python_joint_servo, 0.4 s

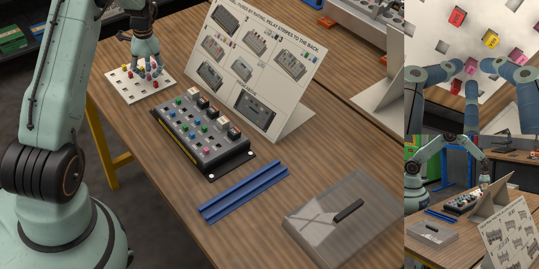R joints -30 37 89 -5 46 44, 463 284 41, 0 1 -100, 98 -17 0, 25, tips 0 -21 146, 18 10 146, -18 10 146. Torso joints 269. Base. Camera -138 -516 861, 48 45 -76, 68 -73 0
arm.servo_j([-0.531, 0.652, 1.558, -0.095, 0.805, 0.767])
arm.gripper.move(0.025)
arm.move_thumb(0.000, -0.021, 0.146)
arm.move_index(0.018, 0.010, 0.146)
arm.move_middle(-0.018, 0.010, 0.146)
torso.move(0.269)
base.move(0.000, 0.000, 0.000)

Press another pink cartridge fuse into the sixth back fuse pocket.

arm.servo_j([-0.530, 0.664, 1.560, -0.097, 0.790, 0.768])
arm.gripper.move(0.000)
arm.move_thumb(0.000, -0.011, 0.146)
arm.move_index(0.011, 0.007, 0.147)
arm.move_middle(-0.011, 0.006, 0.147)
